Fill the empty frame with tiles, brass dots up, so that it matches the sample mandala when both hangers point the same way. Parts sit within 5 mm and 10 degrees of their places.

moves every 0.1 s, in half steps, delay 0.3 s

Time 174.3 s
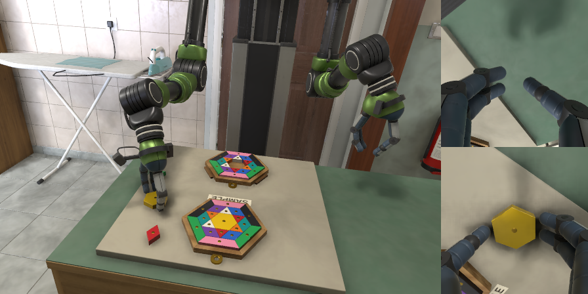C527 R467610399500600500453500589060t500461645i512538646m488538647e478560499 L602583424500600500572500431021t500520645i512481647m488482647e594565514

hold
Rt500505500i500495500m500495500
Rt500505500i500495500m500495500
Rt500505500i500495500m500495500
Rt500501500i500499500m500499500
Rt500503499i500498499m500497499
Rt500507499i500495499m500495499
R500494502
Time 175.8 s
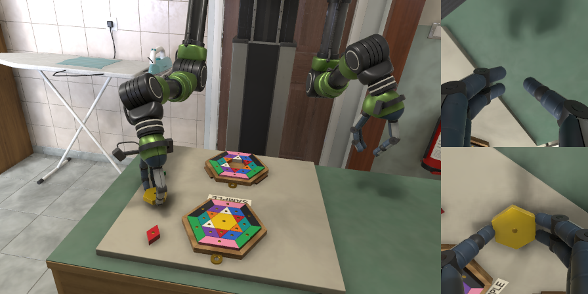C527 R467606399500600500453500588047t500468645i512532646m488532647e478560499 L602583424500600500572500431021t500520645i512481647m488482647e594565514

R619480603500474500500
R634482616500470500500
R637486620502470500500
R637494620502468500500
R634500616502470500500
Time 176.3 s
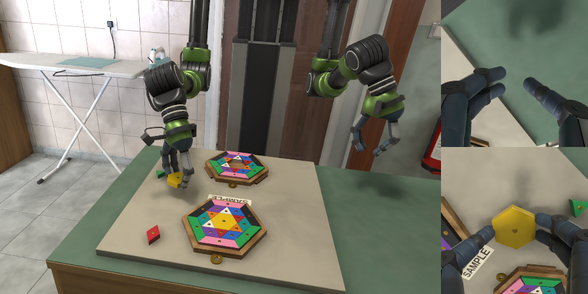C527 R482602412499600499443500582047t500468645i512532646m488532647e482563509 L602583424500600500572501431021t500520645i512481647m488482647e594565514

R629506613502470498500
R611506599502474498500
R584506576502480498500
R553502548500488498500
R526502525
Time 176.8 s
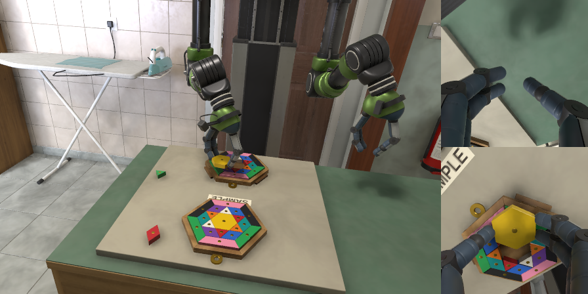C527 R510601435499600500427499568047t500468645i512532646m488532647e484565529 L602583424500600500572501431021t500520645i512481647m488482647e594565513

hold
hold
hold
hold
R500508502502498500500
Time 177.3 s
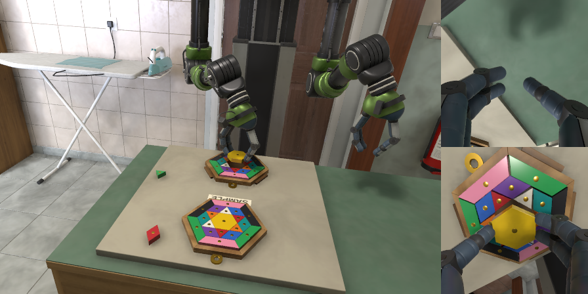C527 R519602443500600500422500563047t500468645i512532646m488532647e482564536 L602583424500600500572501431021t500520645i512481647m488482647e594565513

R500518502
R500522502502498498500
R498518502
R498512502
hold
hold
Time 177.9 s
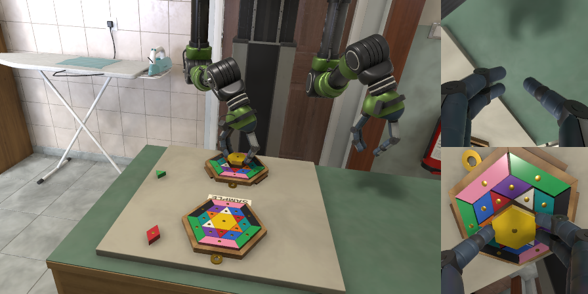C527 R519604443500600500422500562047t500468645i512532646m488532647e482564536 L602583424500600500572501431021t500520645i512481647m488482647e594565513

hold
R500500502t500505499i500496499m500496499
Rt500502500i500499500m500499500
R500502502t500499500i500501500m500501500
Rt500498500i500502500m500502500
Rt500497500i500503500m500503500
R500498502t500496500i500504500m500504500
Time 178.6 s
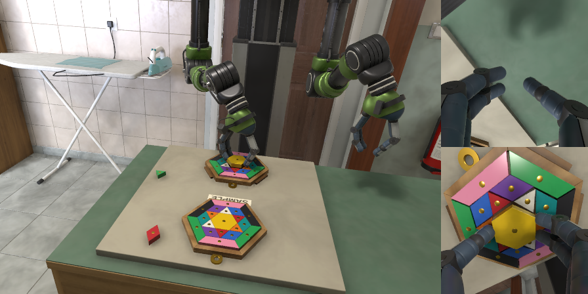C527 R519606443501600501422500562049t500467646i512533646m488533647e482564536 L602583424500600500572501431021t500520645i512481647m488482647e594565513

R500494502t500493500i500507500m500507500
R498488502t500494500
R498484502
R496480501t500498500
R482478502500506500500
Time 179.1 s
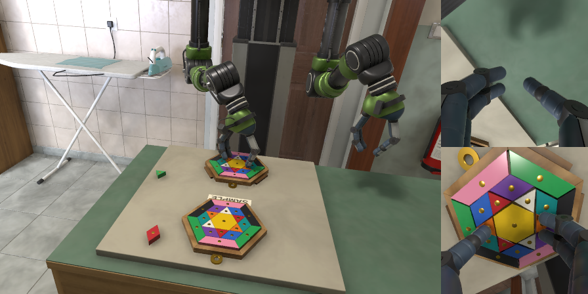C527 R519605443501600501422500562062t500460646i512539646m488539647e482564536 L602583424500600500572501431021t500520645i512481647m488482647e594565513

R458474503500514502500
R421464503500526502500
R388454504500536500500
R366446505500544500500
R356446507500546500500
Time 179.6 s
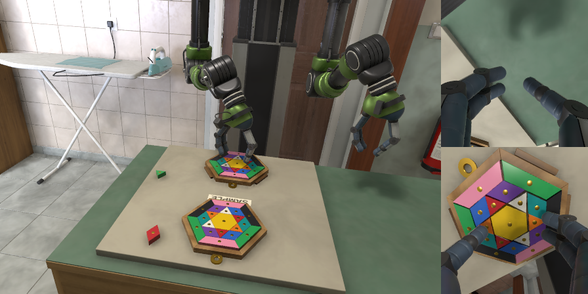C527 R515601443500600501424500565066t500458646i512541646m488541647e482564536 L602583424500600500572501431021t500520645i512481647m488482647e594565513

R352448508500548502500
R350452506500548502500
R349456504501550504500
R347462504501550504500
R352466506501548504500
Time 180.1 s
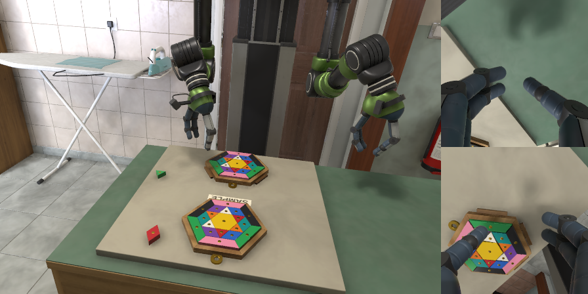C527 R485590444502600500450501587066t500458646i512541646m488541647e486564540 L602583424500600500572501431021t500520645i512481647m488482647e594565513

R362468507500544502500
R391474505500536502500
R423482504500526502500
R456490503
hold
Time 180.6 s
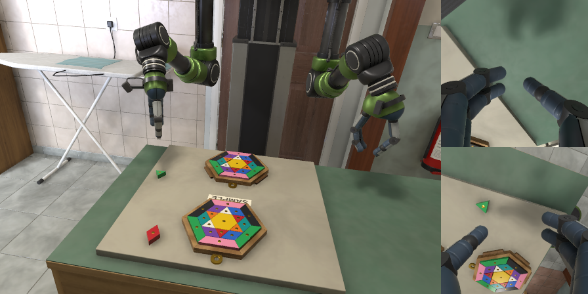C527 R458584445501600500478500598066t500458646i512541646m488541647e487564534 L602583424500600500572501431021t500520645i512481647m488482647e594565513

hold
hold
hold
hold
hold
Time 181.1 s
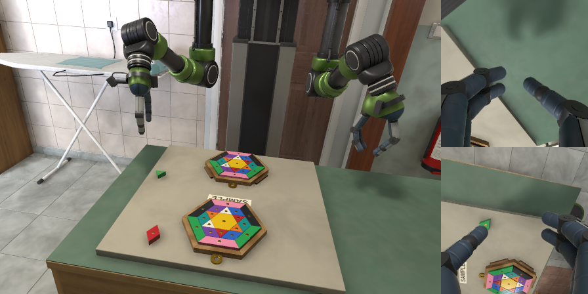C527 R450582445500600500487500599066t500458646i512541646m488541647e486565530 L602583424500600500572500431021t500520645i512481647m488482647e594565513

hold
hold
hold
hold
hold
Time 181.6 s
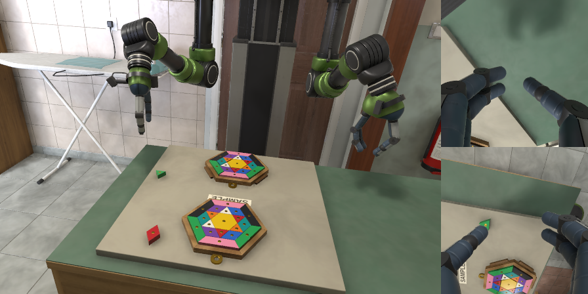C527 R450582445500600500487500599066t500458646i512541646m488541647e486565530 L602583424500600500572500431021t500520645i512481647m488482647e594565513

hold
hold
hold
hold
hold
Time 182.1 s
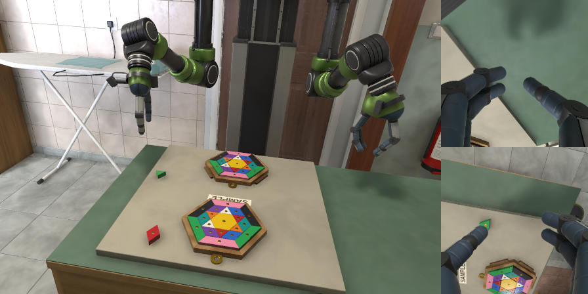C527 R450582445500600500487500599066t500458646i512541646m488541647e486565530 L602583424500600500572500431021t500520645i512481647m488482647e594565513

done
